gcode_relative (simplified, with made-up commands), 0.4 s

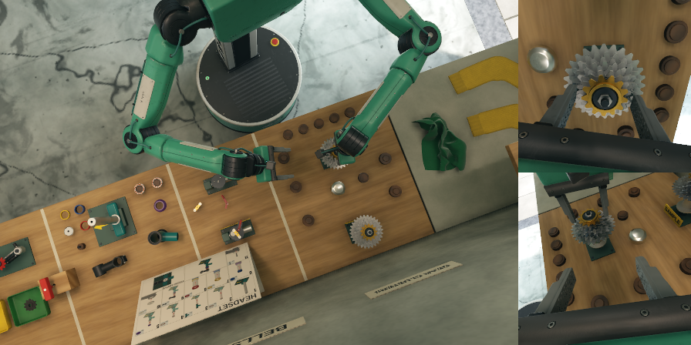R 575 -143 205, 30 75 -59, 93 -38 0, 77. L 619 41 137, 0 1 -100, -93 36 0, 69. Base. Camera 652 -293 1457, -8 4 -100, 48 88 0

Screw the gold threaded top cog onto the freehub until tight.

T2 G91 G1 X0.2 Y-0.2 Z0.0 A-0.1 B-0.2 C0.3 S17.4
